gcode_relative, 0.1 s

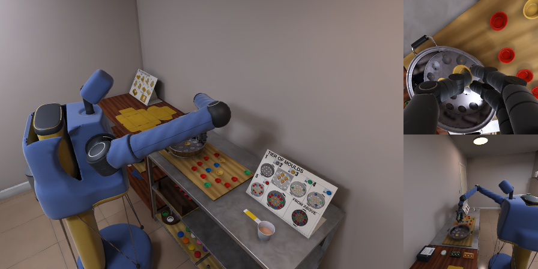R 730 68 147, 8 22 -97, -32 -92 -24, 0, tips 0 -9 176, 15 9 178, -15 8 178. Base. Camera 60 -1252 1093, 39 76 -52, 90 -44 2

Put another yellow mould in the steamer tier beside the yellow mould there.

G91 G1 X-9.3 Y19.5 Z-4.2
